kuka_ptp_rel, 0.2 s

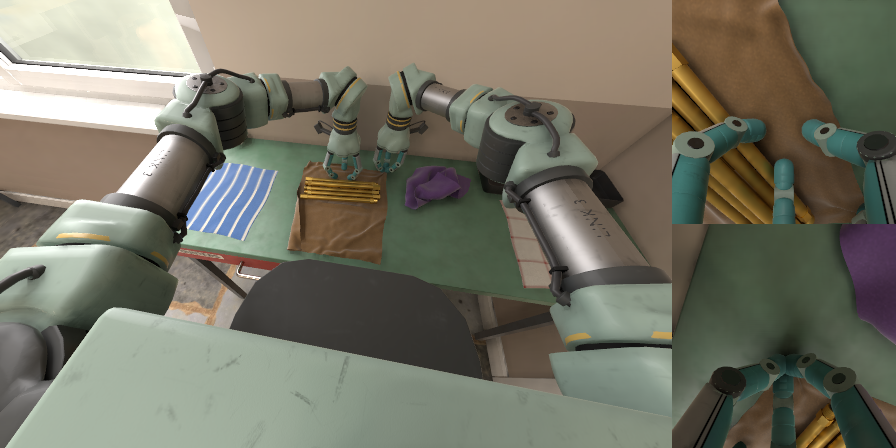R joints 91 2 -108 41 -104 92 10, 653 -49 759, 3 1 -100, -100 -2 -3, 0, tips 0 -5 148, 5 4 147, -9 4 148. L joints 91 12 -103 62 -112 95 22, 610 79 757, 0 0 -100, 100 3 0, 35, tips 0 26 147, 22 -13 147, -22 -13 146. Torso joints 220. Base. Head 10 56. Camera 97 13 1243, 55 10 -83, 17 -99 0

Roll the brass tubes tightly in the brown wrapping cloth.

R: GRIP(49.0)
L: PTP_REL {A1 0.68, A2 0.05, A3 0.04, A4 0.12, A5 0.23, A6 0.63, A7 -0.04}
